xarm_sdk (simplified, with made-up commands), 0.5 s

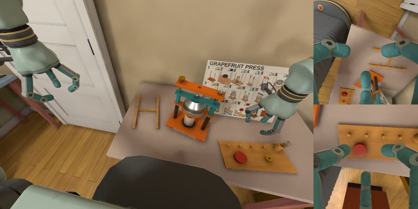R 458 -325 186, 0 0 -100, -33 -94 -1, 53, tips 0 -35 147, 30 17 146, -30 17 146. L 333 371 339, 1 0 -100, 64 77 0, 50, tips 0 33 133, 28 -16 134, -28 -16 134. Base. Camera 103 16 600, 67 14 -73, 20 -98 0
right.set_servo_cartesian([458.3, -324.7, 185.6, -179.7, -0.1, -19.2])
right.set_gripper_position(318)
right.move_thumb(0.0, -34.6, 146.5)
right.move_index(30.1, 17.4, 146.4)
right.move_middle(-29.8, 17.2, 146.5)
left.set_servo_cartesian([332.5, 370.8, 339.5, 179.9, 0.4, 140.5])
left.set_gripper_position(297)
left.move_thumb(0.0, 32.8, 133.3)
left.move_index(28.4, -16.4, 133.5)
left.move_middle(-28.4, -16.2, 133.5)
base.move(0.0, 0.0, 0.0)

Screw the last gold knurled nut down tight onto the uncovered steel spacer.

right.set_servo_cartesian([415.7, -418.8, 78.1, -179.8, 0.0, -1.5])
right.set_gripper_position(320)
right.move_thumb(0.0, -35.1, 146.5)
right.move_index(30.2, 17.5, 146.3)
right.move_middle(-30.0, 17.2, 146.4)
left.set_servo_cartesian([332.5, 370.6, 339.5, 179.9, 0.4, 140.5])
left.move_thumb(0.0, 32.9, 133.3)
left.move_index(28.7, -16.4, 133.6)
left.move_middle(-28.0, -16.5, 133.6)
base.move(-0.1, 0.2, 0.0)
